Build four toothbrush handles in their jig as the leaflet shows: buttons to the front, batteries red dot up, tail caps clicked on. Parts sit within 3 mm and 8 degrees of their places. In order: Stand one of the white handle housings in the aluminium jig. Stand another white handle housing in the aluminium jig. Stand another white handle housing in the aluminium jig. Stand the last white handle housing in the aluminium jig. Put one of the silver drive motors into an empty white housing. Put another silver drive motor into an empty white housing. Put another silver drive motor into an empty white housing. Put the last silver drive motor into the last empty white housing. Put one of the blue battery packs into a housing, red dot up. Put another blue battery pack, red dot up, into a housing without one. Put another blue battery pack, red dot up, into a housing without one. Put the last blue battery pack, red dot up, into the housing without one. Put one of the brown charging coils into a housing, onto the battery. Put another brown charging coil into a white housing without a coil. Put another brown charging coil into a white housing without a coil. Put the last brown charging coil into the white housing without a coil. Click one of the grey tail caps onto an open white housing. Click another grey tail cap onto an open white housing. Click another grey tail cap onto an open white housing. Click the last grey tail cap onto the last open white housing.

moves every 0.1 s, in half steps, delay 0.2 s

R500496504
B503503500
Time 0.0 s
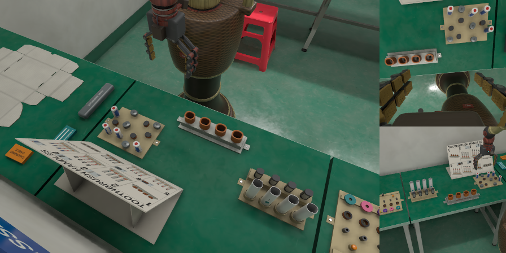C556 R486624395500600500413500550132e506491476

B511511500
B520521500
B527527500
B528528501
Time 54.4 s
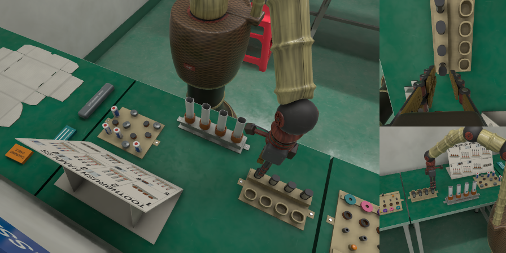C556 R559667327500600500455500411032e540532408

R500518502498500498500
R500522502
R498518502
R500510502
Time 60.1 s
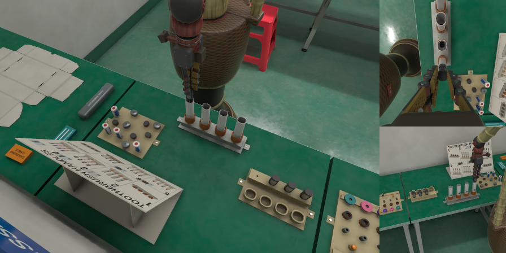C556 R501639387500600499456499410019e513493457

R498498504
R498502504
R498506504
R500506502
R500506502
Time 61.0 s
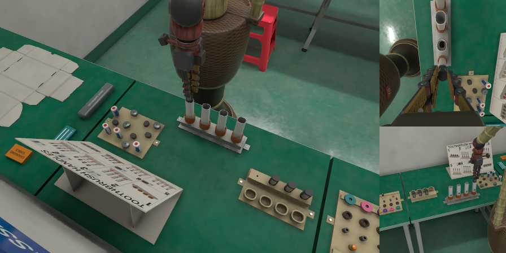C556 R501642387500600499456499410019e513494455

R500508502
R500508504
R500508504
R500508502
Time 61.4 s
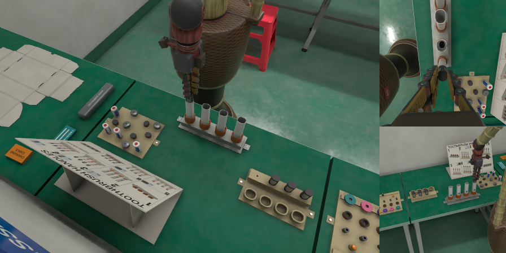C556 R500644386500600499456499410019e512495454

R498508502
R498508502
R500508504
R500508504
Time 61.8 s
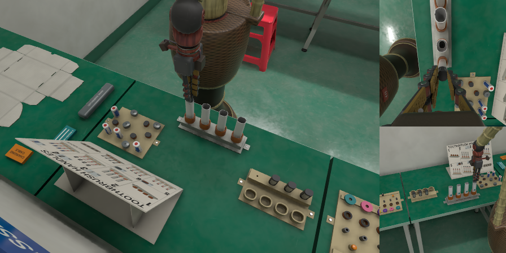C556 R500647387500600499456499410019e512496452

R500508504
R498508502
R500508502
R500506502500500500512
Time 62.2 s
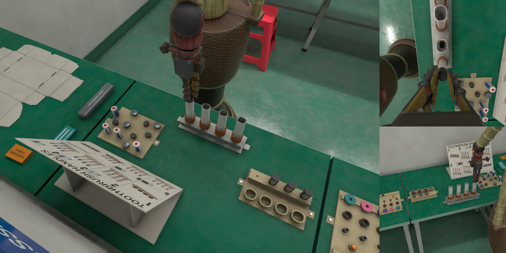C556 R501649387500600499456499410019e512497451

R500502504
hold
hold
hold
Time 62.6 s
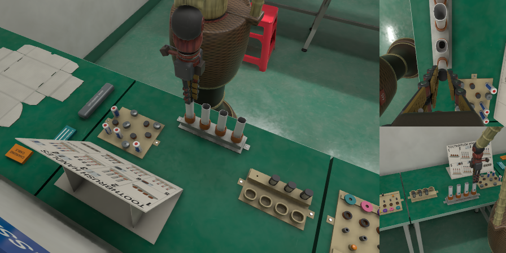C556 R501651386500600499456499410019e512498449

hold
hold
hold
hold
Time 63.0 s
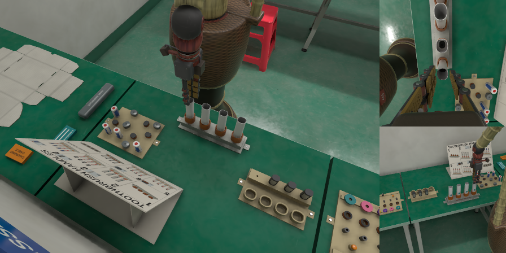C556 R500651387500600499456499410032e512498449

hold
hold
hold
R500486502
